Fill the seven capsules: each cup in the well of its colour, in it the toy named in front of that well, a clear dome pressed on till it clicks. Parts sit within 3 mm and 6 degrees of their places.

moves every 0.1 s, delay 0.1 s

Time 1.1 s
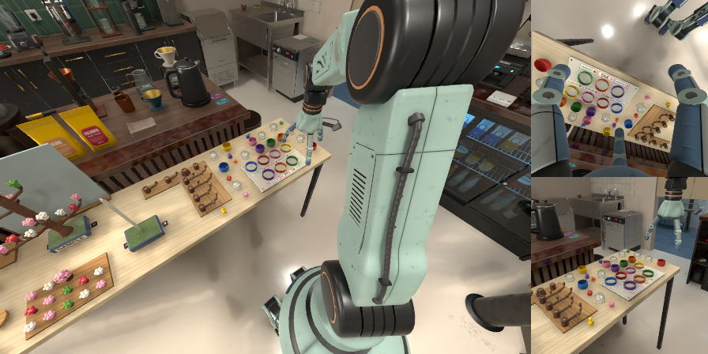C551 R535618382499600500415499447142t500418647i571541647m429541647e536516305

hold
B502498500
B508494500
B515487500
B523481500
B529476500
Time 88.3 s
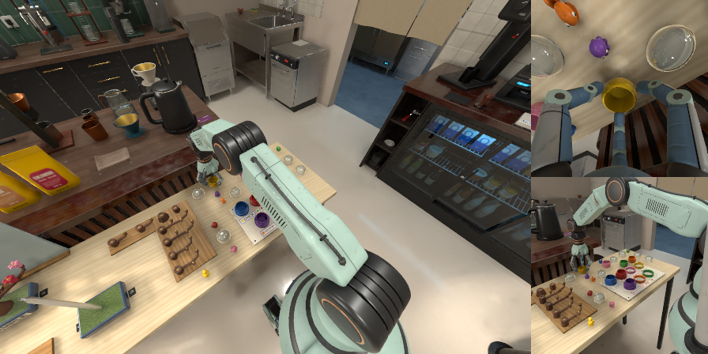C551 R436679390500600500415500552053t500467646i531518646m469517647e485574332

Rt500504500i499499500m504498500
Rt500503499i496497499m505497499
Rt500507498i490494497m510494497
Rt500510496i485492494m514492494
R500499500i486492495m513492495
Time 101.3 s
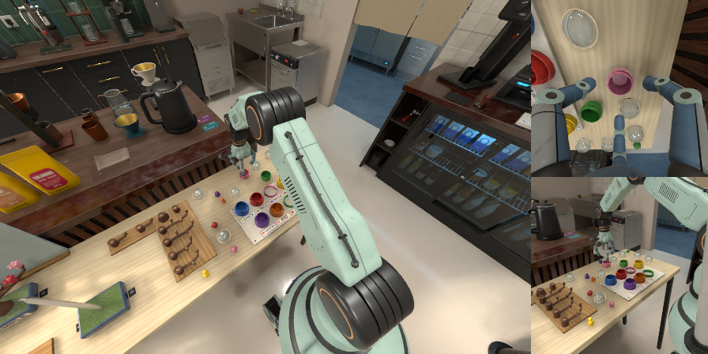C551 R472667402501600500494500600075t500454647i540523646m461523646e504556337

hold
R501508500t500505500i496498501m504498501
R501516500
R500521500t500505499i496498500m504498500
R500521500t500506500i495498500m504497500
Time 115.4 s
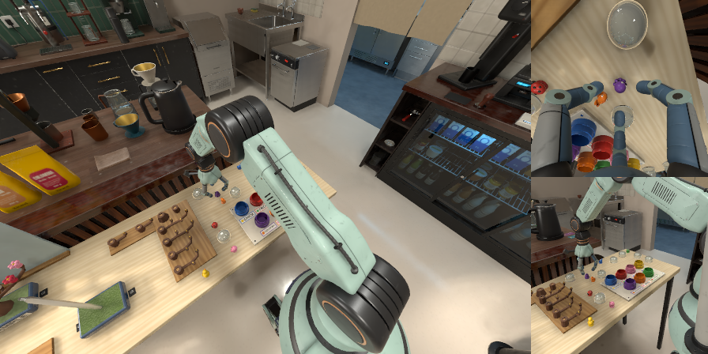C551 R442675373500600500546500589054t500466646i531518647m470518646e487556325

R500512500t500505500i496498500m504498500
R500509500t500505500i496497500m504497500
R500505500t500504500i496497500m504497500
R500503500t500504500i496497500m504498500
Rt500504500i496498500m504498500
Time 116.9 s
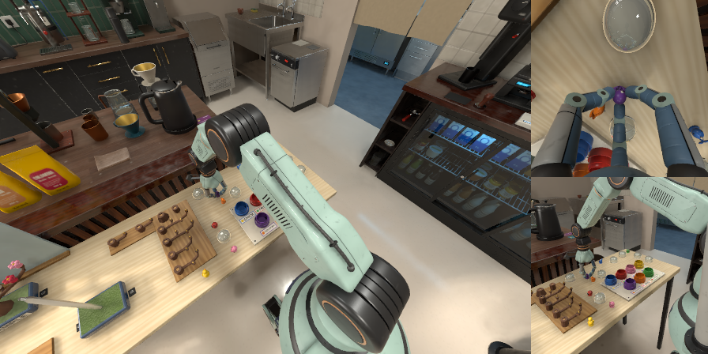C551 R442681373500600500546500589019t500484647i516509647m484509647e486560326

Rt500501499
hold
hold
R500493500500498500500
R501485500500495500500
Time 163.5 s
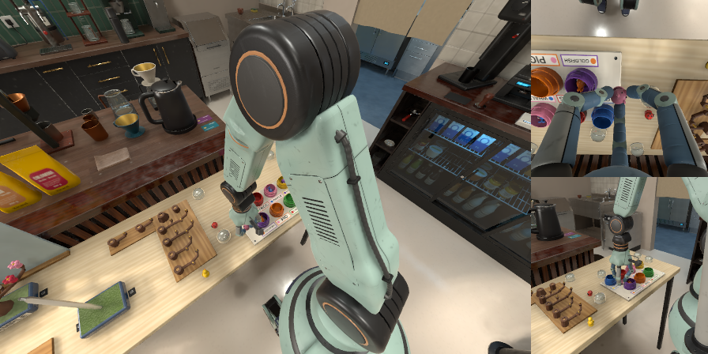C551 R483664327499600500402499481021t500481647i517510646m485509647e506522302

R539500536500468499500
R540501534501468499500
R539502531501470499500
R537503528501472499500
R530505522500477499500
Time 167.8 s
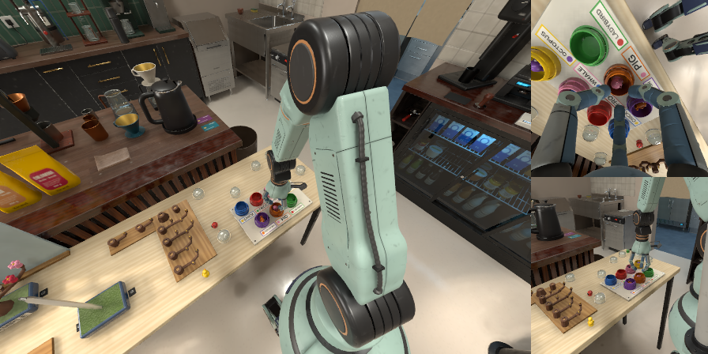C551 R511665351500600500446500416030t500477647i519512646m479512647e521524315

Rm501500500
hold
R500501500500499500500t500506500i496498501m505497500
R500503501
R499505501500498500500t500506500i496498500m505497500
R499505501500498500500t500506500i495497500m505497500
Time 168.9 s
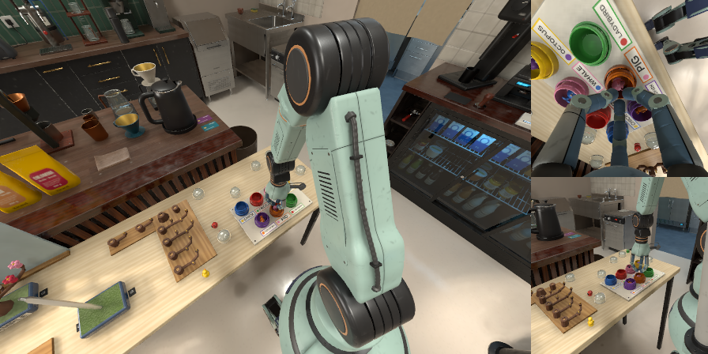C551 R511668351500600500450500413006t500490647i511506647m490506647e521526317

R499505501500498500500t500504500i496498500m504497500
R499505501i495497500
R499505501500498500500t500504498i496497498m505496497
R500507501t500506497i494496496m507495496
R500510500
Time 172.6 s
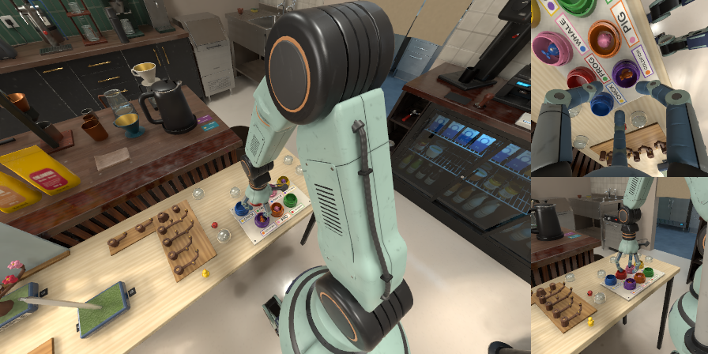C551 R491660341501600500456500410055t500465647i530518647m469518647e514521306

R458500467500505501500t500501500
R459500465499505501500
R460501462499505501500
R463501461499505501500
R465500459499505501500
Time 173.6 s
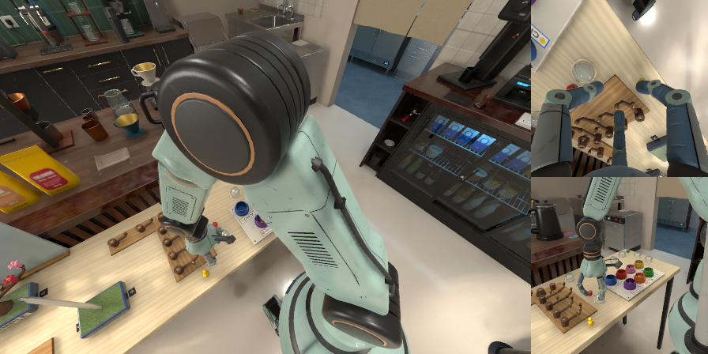C551 R451661299501600501441501419054t500465647i531518647m469518647e493523288

R489519477499503501500
R494517488499502501500
hold
hold
R501500500500500500500
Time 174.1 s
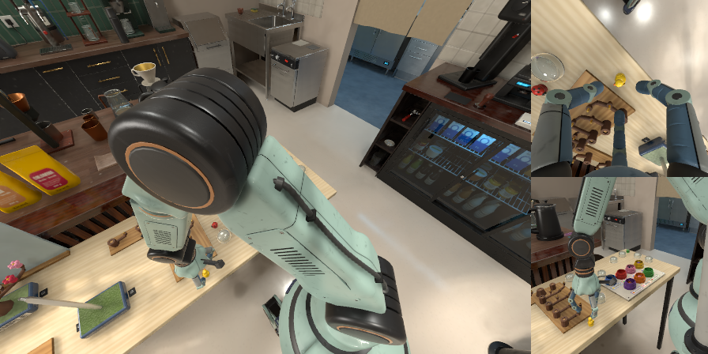C551 R445668288500600500437500422054t500465647i531518647m469518647e485528284

hold
hold
R500507501500499500500t500505500i495498500m505497500
R500515501
R500520500500499500500t500505500i495498500m505497500
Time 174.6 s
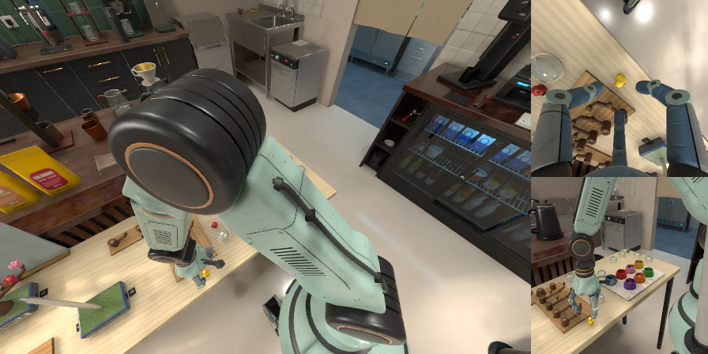C551 R445669289500600500437500422052t500466647i530517647m470517647e484529285

R500520500500498500500t500505500i496497500m505497500
R500517500t500505500i496497500m505497500
R500513500t500505500i496497500m505497500
R500508500t500505500i496497500m505497500
R500505500t500505500i495497500m505497500
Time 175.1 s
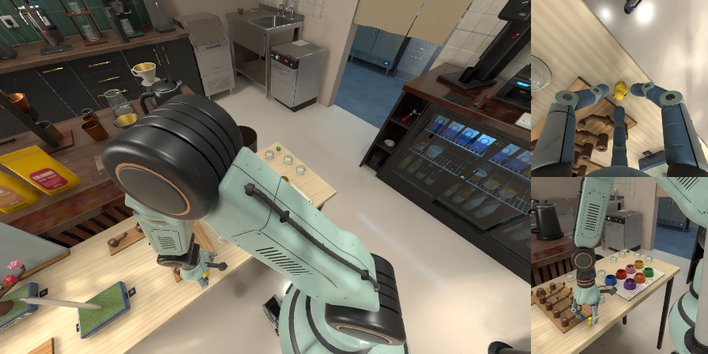C551 R445679289500600500439500421034t500476647i522513647m479512647e477536286

R500503500t500505500i495498500m505497500
Rt500505500i495498500m505497500
Rt500505500i495497500m505497500
Rt500505500i495497500m505497500
Rt500505500i495497500m506497500
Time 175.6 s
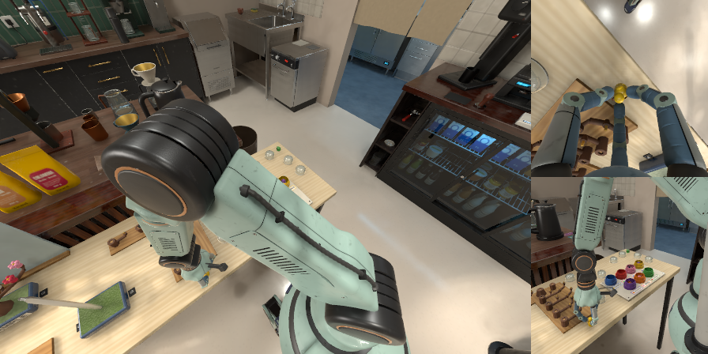C551 R445680289500600500439500421020t500483647i516510647m485509647e476536287

Rt500505500i495497500m506497499
Rt500502499i496498498m504498498
Rt500502498
hold
Ri497498498
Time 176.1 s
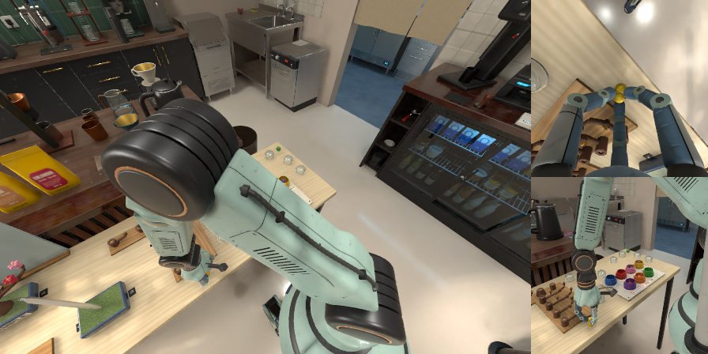C551 R445680289500600500439500421014t500485647i514508647m487507648e476536287

hold
hold
R500493500500502500500
R501485501500506500500
R502477504500517500500
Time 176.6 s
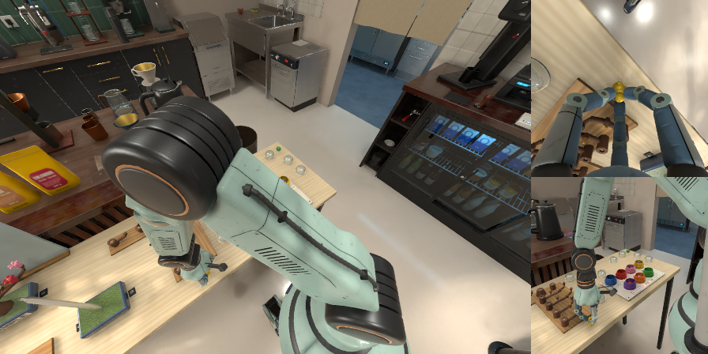C551 R445678289500600500437500422013t500485646i513507646m488507647e477535286

R504473508500528500500m502497498
R506472515500534500500m501498499
R509475522500536500500
R512481528500537500500
R514486531500537500500
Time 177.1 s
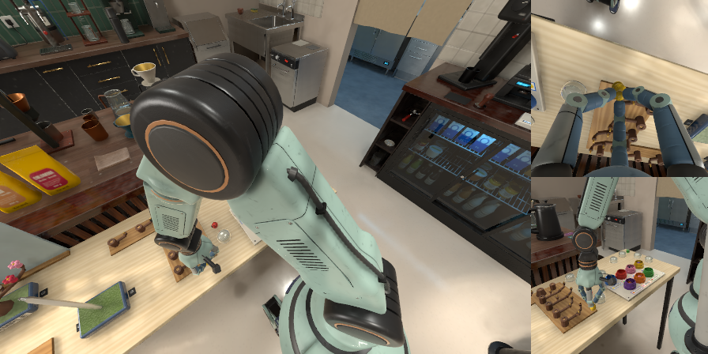C551 R448664296499600500405500468011t500486646i512507646m489506646e488526287

R514491532500537500500
R515495533500537499500
R515498533500537499500
R514499533500537500500
R515499534500537500500
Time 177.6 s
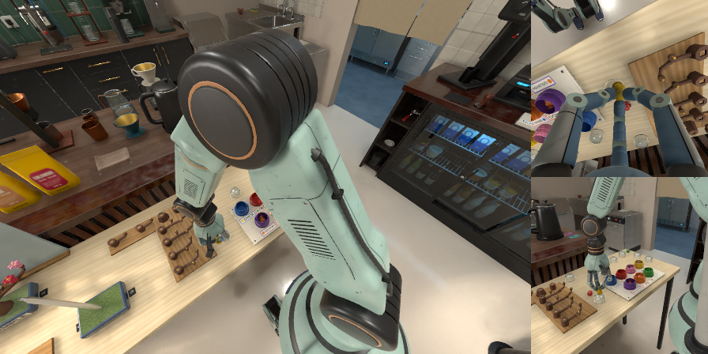C551 R456661314500600500407500537011t500486646i512507646m489506646e496523294

R515500534501537500500
R515501533501536500500
R515500533500536500500
R515500534500537500500
R515501534501537500500
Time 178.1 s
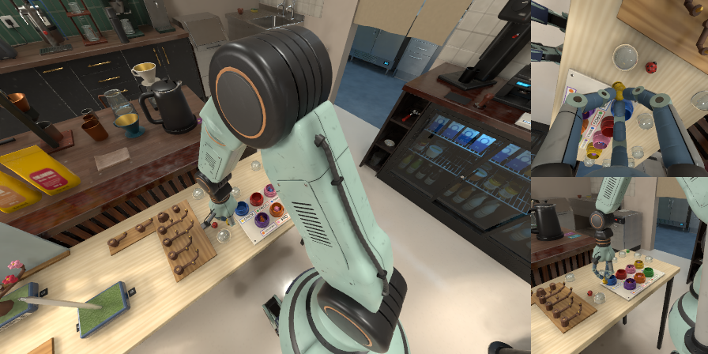C551 R465661332500600499453500588011t500486646i512507646m489506646e501525302

R514502533501537500500
R514503532500536499500
R513505529500533499500
R510507524501528500500
R506505513501517500500
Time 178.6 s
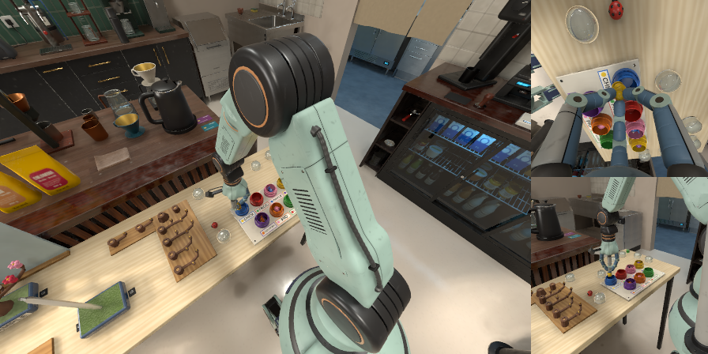C551 R472663349500600499516501599011t500486646i512507646m489506646e504528311

hold
R500500500
hold
R500501500
R500507500
R500513501
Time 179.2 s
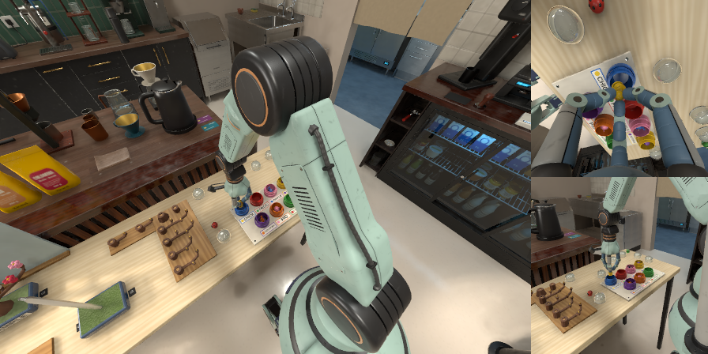C551 R473663351500600500526500597011t500486646i512507646m489506646e504530313

R499518501
R499519501
R500516500
R500510500
R500507500
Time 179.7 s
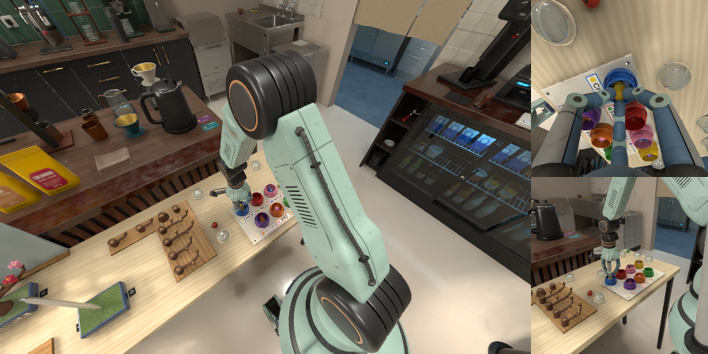C551 R473672352500600500526500597011t500486646i512507646m489506646e501535317

R500506500
R500504500
hold
hold
Rm500499500
Rt500499500i500499500m500499500
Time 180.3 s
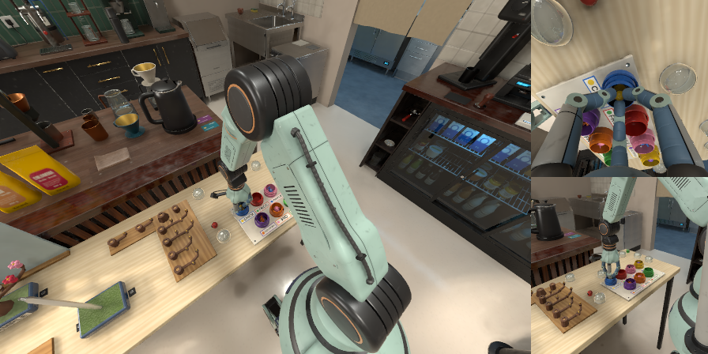C551 R473674352500600500526500597010t500486646i512507646m489506646e500536318

Rt500498500i502501500m498501500
Rt500495500i504502500m496502500
Rt500491500i508505500m491505500
Rt500489501i510506501m490506501
Rt500488503i511506503m489507502
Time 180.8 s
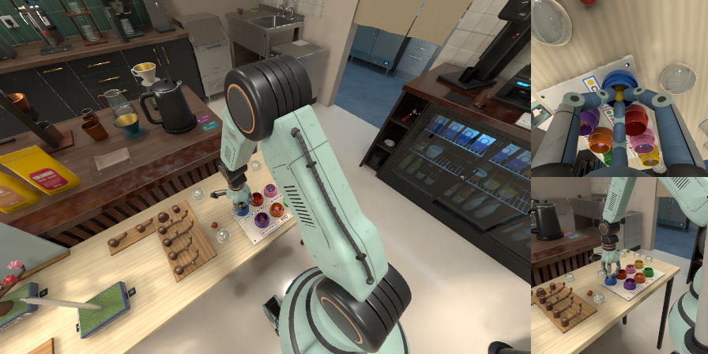C551 R473674352500600500526500597014t500484644i513508644m487507645e500536318

Rt500488503i511506503m489507502
Rt500487504i512506504m488507503
Rt500486505i514507505m487508504
Rt500488505i510505504m490506504
R500503499t500495503i502501502m498501502
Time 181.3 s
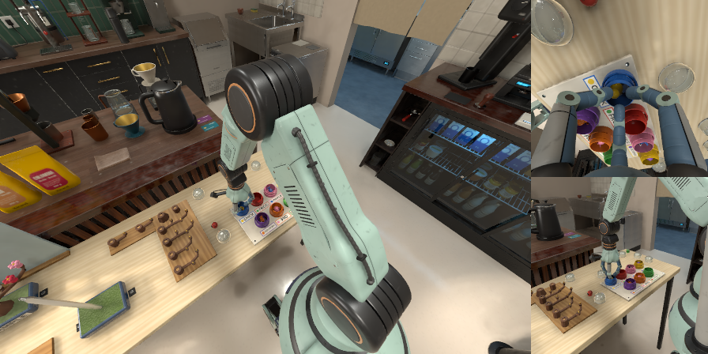C551 R473674352500600500526500597024t500480644i517510644m482510644e500536318

R500502499t500497502i500500501m500500502
R500500499m500500501
R500496499t500498501i500500501m500500501
R500490499
R500484500i499500500m501500500
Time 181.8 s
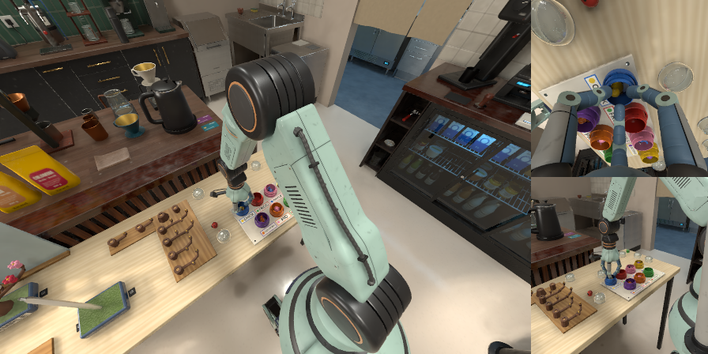C551 R473671352500600500526500597025t500479646i518510646m482510646e501534317

R500480500t500499501i502501501m499501501
R500483500
hold
R500498500
hold
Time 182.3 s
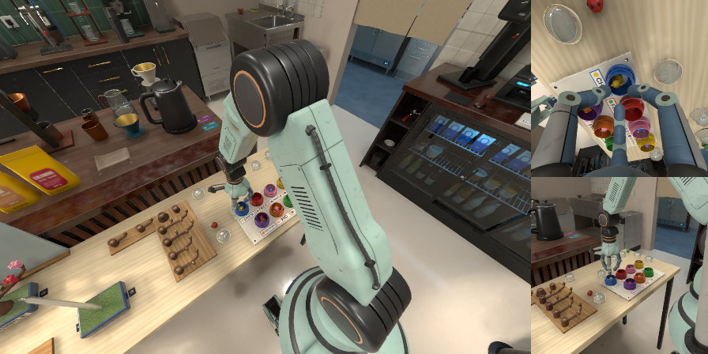C551 R473665352500600500526500597028t500478647i519511647m481511647e504530314

hold
R500502500t500505500i495498500m504498500
R500504499
R500505498t500505500i495497500m504497500
R500505498t500505500i495497500m504497500
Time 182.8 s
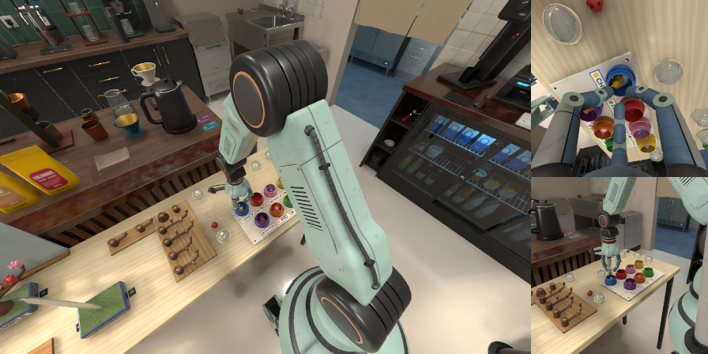C551 R473666351500600500526500597019t500482647i515509647m484509647e503531314

R500504499t500505500i495497500m504497500
R500504499t500505500i495497500m505498500
R500505498t500505500m505498500
R500505498t500503499i495497498m504498498
R500505498t500501499i499499499m501499499
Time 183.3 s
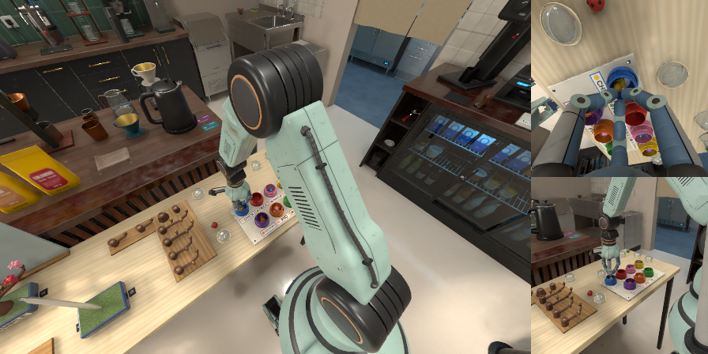C551 R473668351500600500526500597006t500489647i509506647m490506647e502532315

R501505499t500501500m501499500
R501507499i501500501
R500509500
R500509500
R500506500
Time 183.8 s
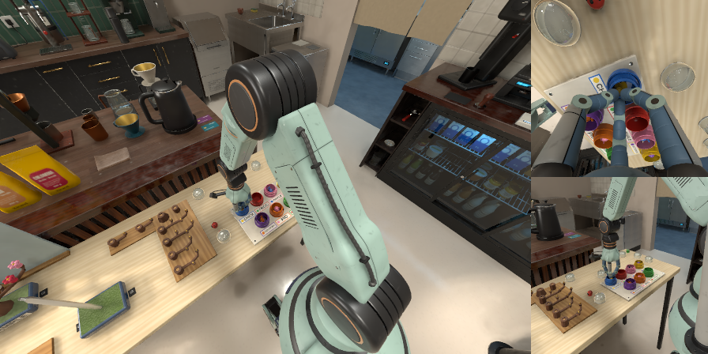C551 R473672350500600500526500597003t500491647i509505647m491505647e501534316

hold
hold
R500500501
R500500503
R500500503
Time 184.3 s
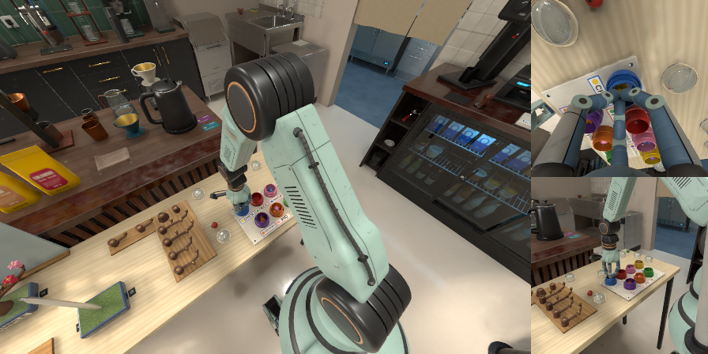C551 R473673351500600500526500597003t500491647i509505647m492505647e500535317

R500500503
hold
hold
R500497500
R500492500
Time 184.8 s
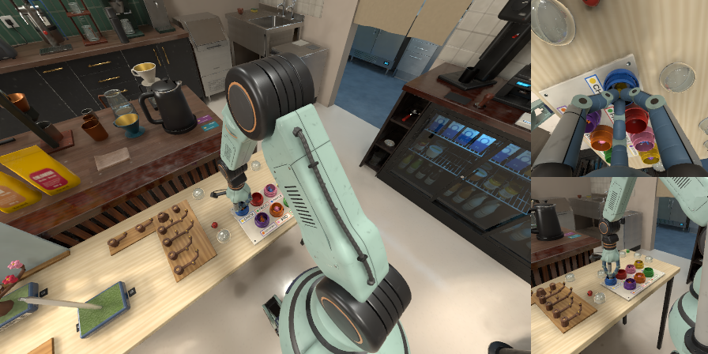C551 R473673352500600500526500597003t500491647i509505647m492505647e501535317

R500485500
R500481500
R500487500
R499494501
R499497502
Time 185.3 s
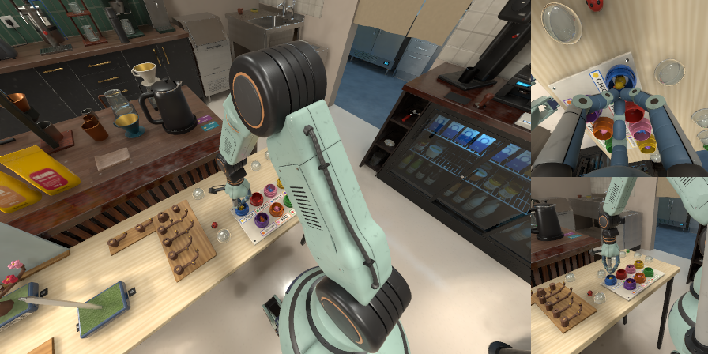C551 R473666352500600500526500597003t500491647i509505647m492505647e503531314

R499496502
R499497501
hold
hold
hold
R497495497500499500500t500488500i510506500m490506500
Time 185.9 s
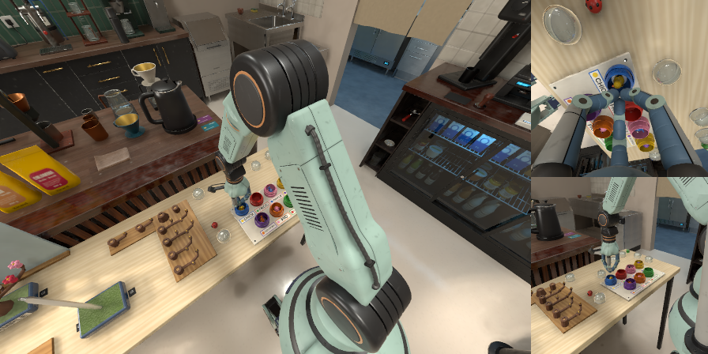C551 R473665352500600500526500597003t500491647i509505647m492505647e503531314

R491492494500497500500t500476500i520512500m480512500
R482493488500495500500t500477500i520512500m479512500
R473497482500493500500t500485500
R465499477500491500500m493504500
R460501474500490500500
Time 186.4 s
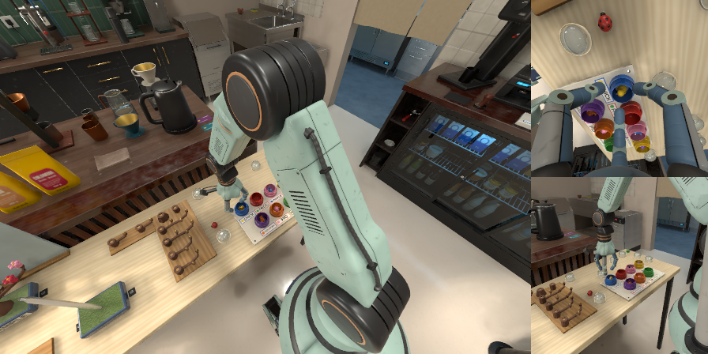C551 R465662347500600500519500598049t500467647i528516647m472516647e501530310

R461506475500490500500
R465511478499491501500
R475517484499493501500
R486519491500494501500
R494513496
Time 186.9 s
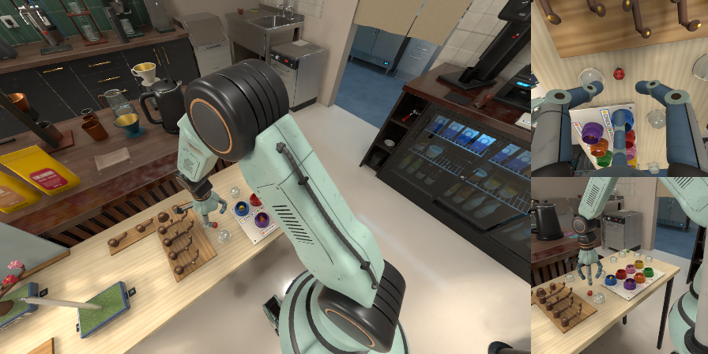C551 R446668335500600500501500600054t500465647i530517647m470518647e488536306

hold
R501500500500500500500
hold
R500501500t500505500i495497500m504497500
R500508500500499500500
R500515500t500505500i495497500m504498500
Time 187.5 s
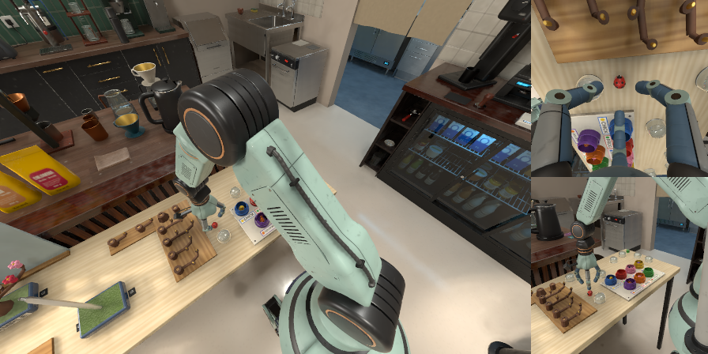C551 R445670334500600500499500600052t500466647i529517647m470517647e487537307

R501521500500498500500t500505500i495497500m504498500
R501522500t500505500i495497500m504498500
R500519500500499500500t500505500i495497500m504498500
R500513501t500505500i495497500m504498500
R500509500t500505500i495497500m504498500
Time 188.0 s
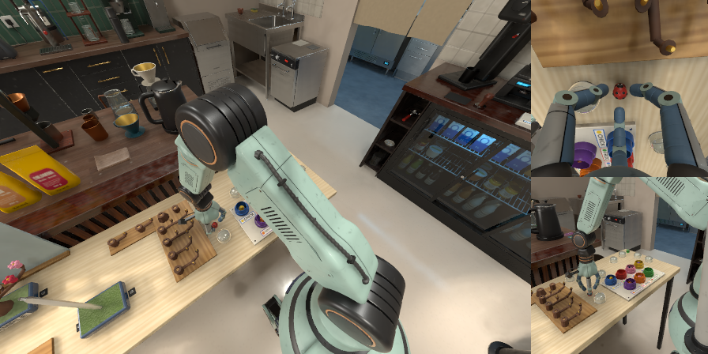C551 R445680334500600500496500600035t500474647i521512647m476514647e483543310

R500505500t500505500i495497500m504497500
R500503500t500505500i495497500m504497500
R500501500t500505500i495497500m504497500
Rt500505500i495497500m505498500
Rt500501499i497499498m502499499
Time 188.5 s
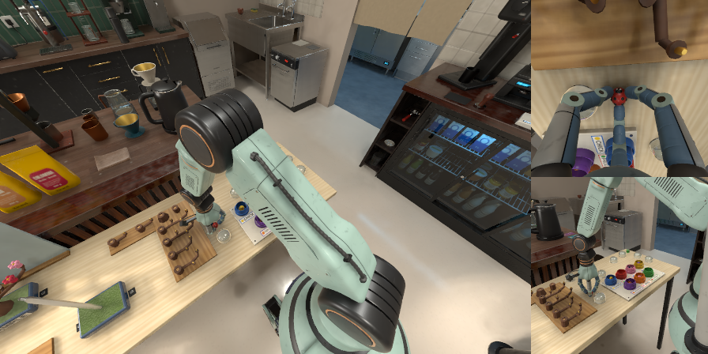C551 R445683334500600500496500600021t500482647i515509647m482510647e482545311

Rt500502498i496498497m503498498
hold
hold
Ri497498499m503499499
hold
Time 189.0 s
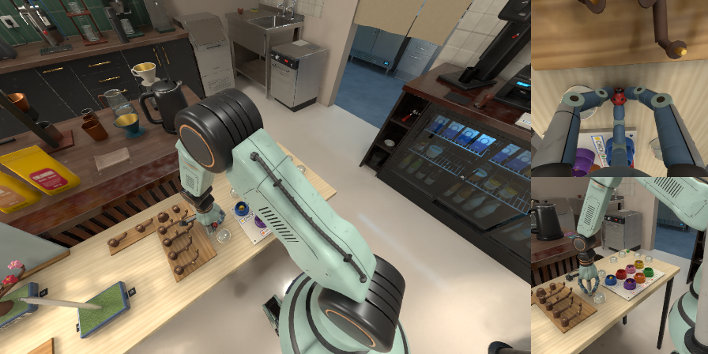C551 R445683334500600500496500600020t500482646i514508646m482510646e482545311

hold
R500494500
R501487500500498500500
R503480501500493500500
R506474503500488500500
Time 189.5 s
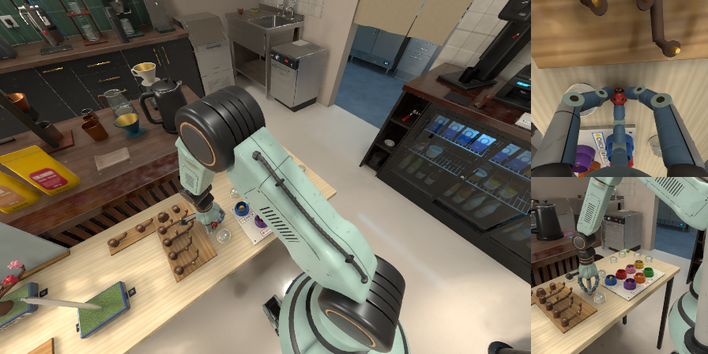C551 R445680334500600500495500600020t500482646i514508647m482510647e483543310

R516470506500483500500
R526470509500479500500
R536476512500477499500
R542483515500476499500
R545491516499476499500
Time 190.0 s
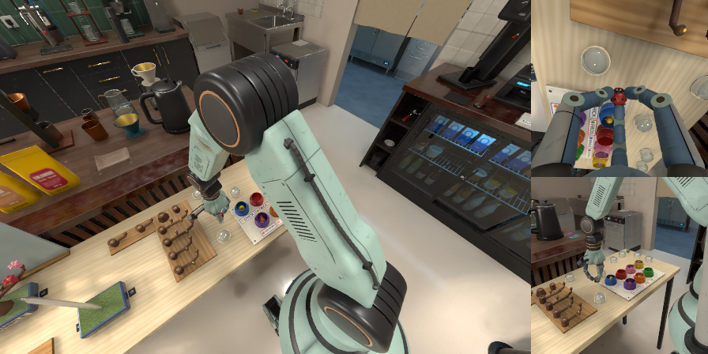C551 R456665338500600501463499593020t500482646i514508647m482510647e495531307

R547496516499475499500
R547498516500475499500
R548499516500475499500
R548500517500475499500
R548500517500475499500
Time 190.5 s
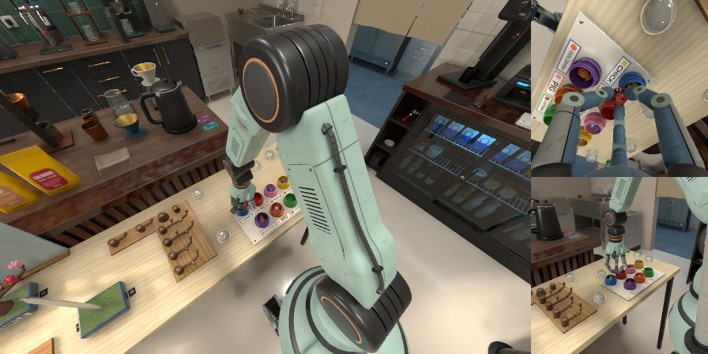C551 R481663347500600500425500567020t500482646i514508647m482510647e508526310

R547500517500475500500
R547500516501476500500
R547501516501476499500
R546501516500476499500
R543503516500477499500
